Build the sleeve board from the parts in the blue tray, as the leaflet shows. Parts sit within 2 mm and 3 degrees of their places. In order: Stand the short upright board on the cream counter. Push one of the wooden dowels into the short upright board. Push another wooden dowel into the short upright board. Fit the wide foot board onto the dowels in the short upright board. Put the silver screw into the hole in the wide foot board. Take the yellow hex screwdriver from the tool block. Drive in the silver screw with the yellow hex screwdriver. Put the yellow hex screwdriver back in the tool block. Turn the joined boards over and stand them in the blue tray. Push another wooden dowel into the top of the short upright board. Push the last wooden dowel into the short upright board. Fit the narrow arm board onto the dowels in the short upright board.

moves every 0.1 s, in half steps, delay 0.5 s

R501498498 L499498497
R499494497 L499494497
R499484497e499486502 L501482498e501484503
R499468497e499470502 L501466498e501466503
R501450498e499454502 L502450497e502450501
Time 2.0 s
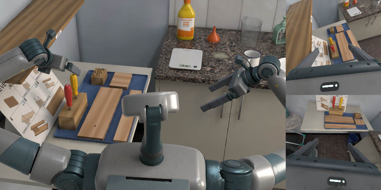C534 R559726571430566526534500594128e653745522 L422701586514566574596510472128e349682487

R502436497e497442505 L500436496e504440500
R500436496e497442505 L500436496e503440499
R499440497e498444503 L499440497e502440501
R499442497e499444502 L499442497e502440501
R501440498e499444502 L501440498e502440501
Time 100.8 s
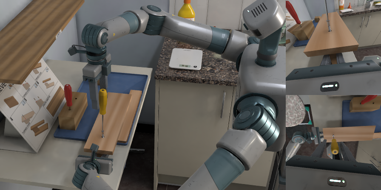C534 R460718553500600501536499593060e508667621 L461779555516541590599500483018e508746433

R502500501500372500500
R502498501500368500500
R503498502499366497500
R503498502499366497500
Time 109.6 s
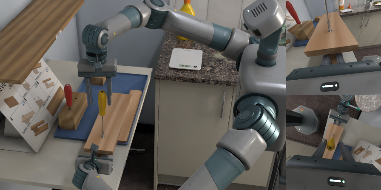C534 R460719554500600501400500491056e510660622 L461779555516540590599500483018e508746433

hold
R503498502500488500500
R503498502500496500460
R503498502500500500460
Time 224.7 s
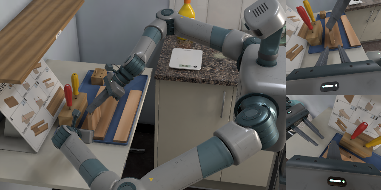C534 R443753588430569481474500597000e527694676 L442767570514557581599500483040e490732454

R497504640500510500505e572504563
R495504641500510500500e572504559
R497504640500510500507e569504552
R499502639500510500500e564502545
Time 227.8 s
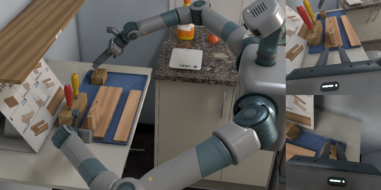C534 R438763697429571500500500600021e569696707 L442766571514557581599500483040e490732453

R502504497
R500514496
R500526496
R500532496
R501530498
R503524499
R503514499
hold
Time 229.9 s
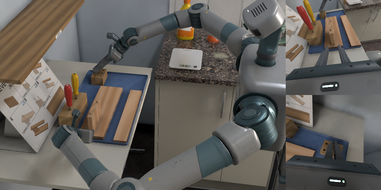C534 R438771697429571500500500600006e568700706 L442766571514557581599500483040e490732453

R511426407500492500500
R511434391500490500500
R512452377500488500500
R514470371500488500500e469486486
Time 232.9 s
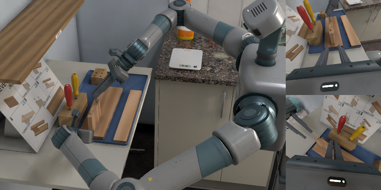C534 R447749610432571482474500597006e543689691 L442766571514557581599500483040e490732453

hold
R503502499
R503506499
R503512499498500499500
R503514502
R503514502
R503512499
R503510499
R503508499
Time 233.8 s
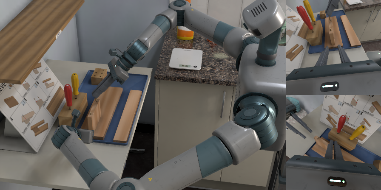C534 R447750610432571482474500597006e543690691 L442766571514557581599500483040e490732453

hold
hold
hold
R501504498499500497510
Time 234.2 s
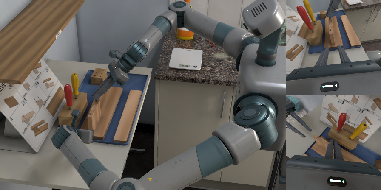C534 R447752611432571481474501597006e543692691 L442766571514557581599500483040e490732453

R501504498499500497509
hold
hold
R503494499
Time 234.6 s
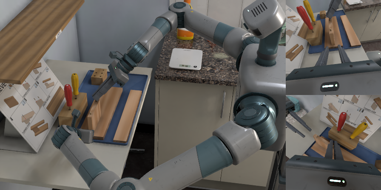C534 R447753611432570481474501597006e543692691 L442766571514557581599500483040e490732453

R504486500502500501500
R503476499e496484495
R503470499e498478496
R503468499502500501500e498480496
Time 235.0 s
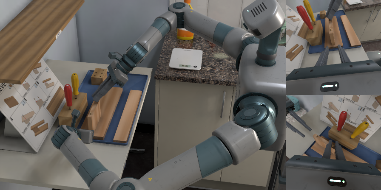C534 R447754611433571481474502597015e543692691 L442767571514557581599500483040e490732453

R503476499e498484496
hold
hold
R503498499500500500485
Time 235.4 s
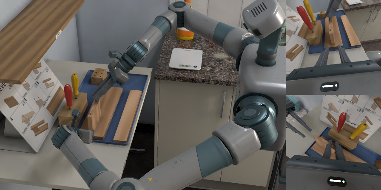C534 R447751611432571481474501597015e543691691 L442766571514557581599500483040e490732453

hold
hold
hold
hold
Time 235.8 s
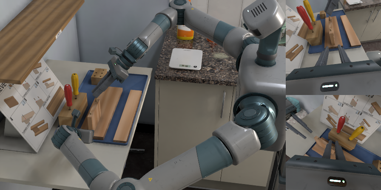C534 R447748611432571482474500597015e543688691 L442766571514557581599500483040e490732453

R503506499
R503514499
R503524499
R502528501
R502536501
R502542501500500500500
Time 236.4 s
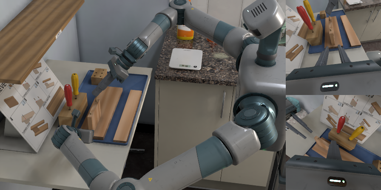C534 R447748611432571482474500597000e543688691 L442766571514557581599500483040e490732453

R502544501
R502546501
hold
hold
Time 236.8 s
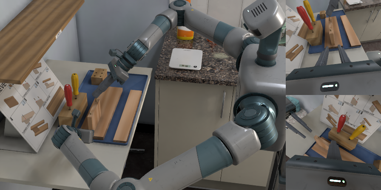C534 R447750610432571482474500597000e543690691 L442766570514557581599500483040e490732453

R502538501
hold
hold
hold
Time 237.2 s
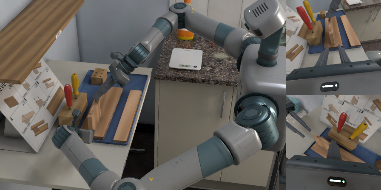C534 R447753610430569481474500597000e543693691 L443766570514557581599500483040e490732453

R502516501e491488492
R504496500502498492500
R512476500503490490500
R521458501503482490510
R534450501503472490507
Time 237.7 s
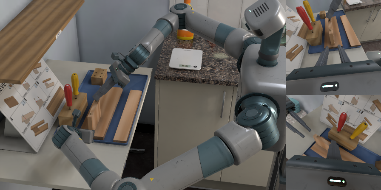C534 R447753610429568481474500597000e543694692 L443766570514557581599500483040e490732454

R547458500503462490520
R550472502506456490500
R548484501506454490532e530468516
R548492501506454490500e527476514
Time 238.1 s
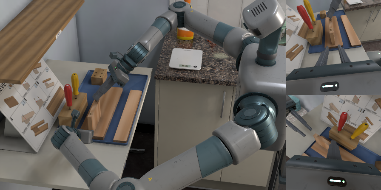C534 R448753611432571480471500596000e543692691 L442767571514557581599500483040e490732454

R550496502506454490512e520486509
R552496503508454491500e519496511
R554498504508452491500e514504511
R554500504510452492500e509508508
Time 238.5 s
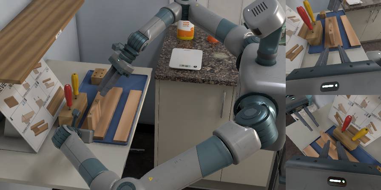C534 R455746611442575469452499588044e549684695 L442766570514557581599500483040e490732453

R554508504510452492500e504512505
R554524504510452492500e497518501
R553544505510452494500
R554568506510452494500
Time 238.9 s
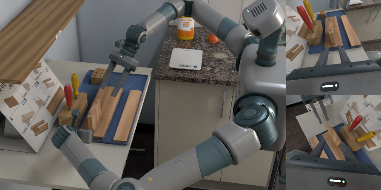C534 R462746612456580459431499573069e554681697 L442766571514557581599500483040e490732453

R553588508510452494500
R549596508510456494500
R541596506509462496500
R530584504508472498500
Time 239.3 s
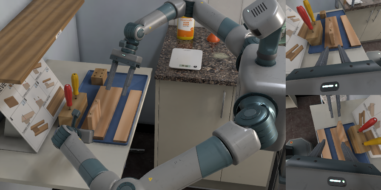C534 R471748613471584453414499552069e555682699 L442766571514557581599500483040e490732453

R521568503505482499500e485526491
R512542503e490516494 Le499502506
hold
hold
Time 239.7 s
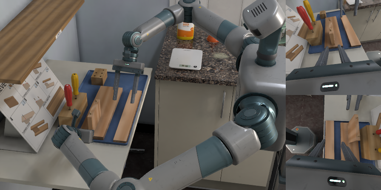C534 R479762614486587452404500527069e554689699 L442766571514557581599500483040e490732453

hold
hold
hold
hold
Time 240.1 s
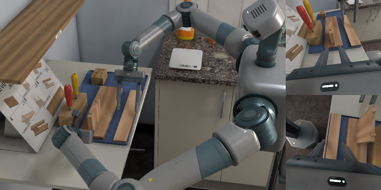C534 R482772615492588454401500517069e553694698 L442767571514557581599500483040e490733453

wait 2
R503508499
R503518499
R503528499
R501532498
R501532498
R504528498
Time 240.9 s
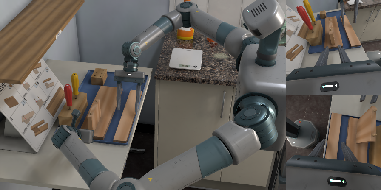C534 R482773615492588454401500517069e552695698 L442766571514557581599500483040e490732453

hold
R503506499
hold
R501500498500500500460
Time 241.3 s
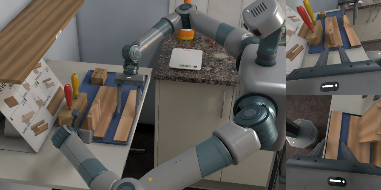C534 R482778615492588454401500517069e552697698 L442766571514557581599500483040e490732453

R501500498500500500460
R501498498500500500460
R503498499500500500490
R501498498500500500490
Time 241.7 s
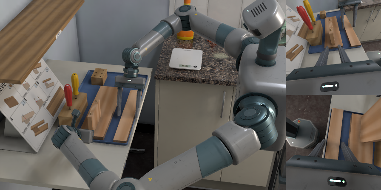C534 R482780615492588454401500517069e552698698 L442766571514557581599500483040e490732453

R503498499500500500490
hold
hold
hold
hold
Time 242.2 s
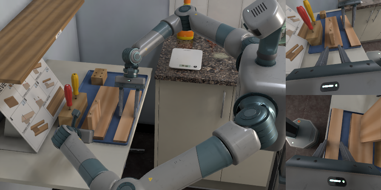C534 R482781615492588454401500517054e552699698 L442766571514557581599500483040e490732453

R501482498
R503464499497500501500
R501440498491500504500
R503426499482500503500
R501412503471500506500e539496525
R497406505461500507500
R489402510455500509500
R483400513453500509500
R479398516453500509500
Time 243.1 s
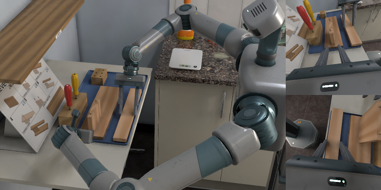C534 R482777615492588452401500517054e553697698 L442767571514557581599500483040e490732453

R476398516455500509500
R477408515460500509500
R481422512465500507500
R489448507
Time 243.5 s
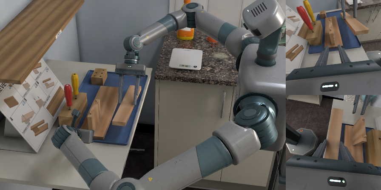C534 R481762616489576436401500517054e561698703 L442766571514557581599500483040e490732453

hold
hold
hold
hold
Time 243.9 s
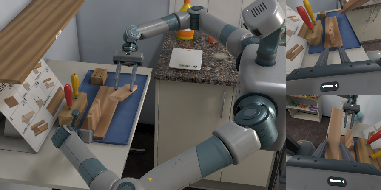C534 R477746618486557419401500517054e566703705 L442766571514557581599500483040e490732453

hold
hold
R502496497
hold
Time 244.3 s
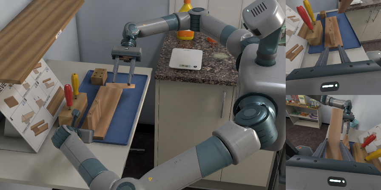C534 R476740619485549414401500517054e567704705 L442766571514557581599500483040e490732453

hold
R502498497
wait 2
R502500497505508499500
R502502497512514495500
R503504495523522493500e504458505
R503504495528526491500
R503504495531530491500
R503504495532532489500
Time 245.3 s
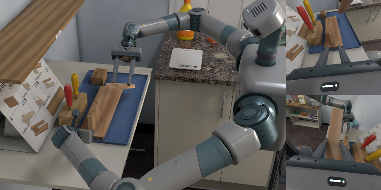C534 R476740619485549414401500517054e566704705 L442766571514557581599500483040e490732453

R503506495533532487500
R503508495531532486500
R502508497531532483500
R501508498529532482500
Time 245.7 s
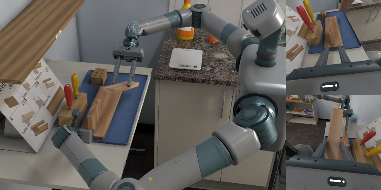C534 R476742619479558422404501527054e568699706 L442767571514557581599500483040e490733453

R501506498527534481500e456434469
R502504501524536484500
R501502503519540488500
R501500503511542493500
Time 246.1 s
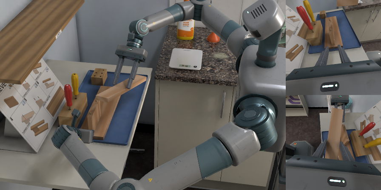C534 R476743618470573439410501544054e567689706 L442766571514557581599500483040e490733453

R500498504508546495500
R499496506502546497500
R499496506501548498500
R500496507500548500500
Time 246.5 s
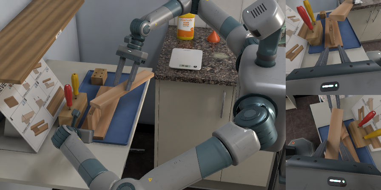C534 R476745618468585457421501561054e562678701 L442766571514557581599500483040e490732453

R500496507500548500500
R500496507500548500500e480482483
R502496508500548500500
R502496508500548500500
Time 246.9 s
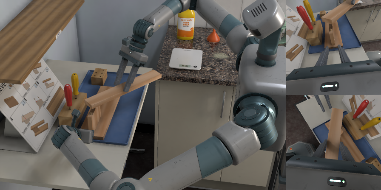C534 R475745619463588471438500579054e559673699 L442767571514557581599500483040e490732453

R502496508500548500500
R502496508500550500500e467484473
R502496508500550500500
R501496510500550500500
